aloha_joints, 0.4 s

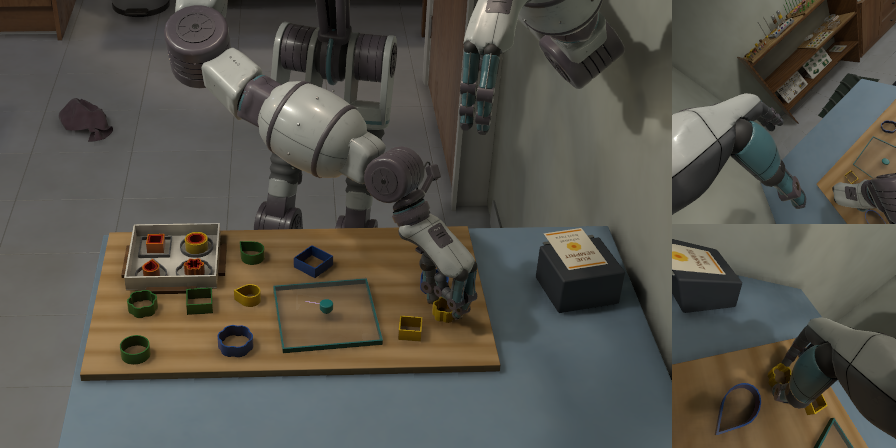R joints 79 -8 -96 62 -125 42 -158, 645 406 825, 0 0 -100, 52 85 0, 19, tips 22 30 153, 23 86 155, 9 54 88. L joints 66 48 -12 101 51 -103 17, 714 441 1279, 0 0 -100, -100 0 0, 119, tips 21 13 152, 30 -130 154, 6 -130 154. Torso joints 539. Base. Camera 2160 613 2077, -79 -21 -58, -27 96 1
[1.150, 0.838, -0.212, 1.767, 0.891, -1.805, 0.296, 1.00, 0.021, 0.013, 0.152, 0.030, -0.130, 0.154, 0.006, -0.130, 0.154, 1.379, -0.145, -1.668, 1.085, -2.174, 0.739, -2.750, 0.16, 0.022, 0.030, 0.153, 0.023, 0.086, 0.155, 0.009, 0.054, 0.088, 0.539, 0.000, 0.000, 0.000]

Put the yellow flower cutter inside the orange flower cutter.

[1.150, 0.838, -0.212, 1.767, 0.891, -1.805, 0.296, 1.00, 0.021, 0.013, 0.152, 0.030, -0.130, 0.154, 0.006, -0.130, 0.154, 1.381, -0.144, -1.667, 1.089, -2.174, 0.741, -2.748, 0.04, 0.022, 0.033, 0.152, 0.023, 0.081, 0.154, 0.009, 0.054, 0.083, 0.539, 0.000, 0.000, 0.000]
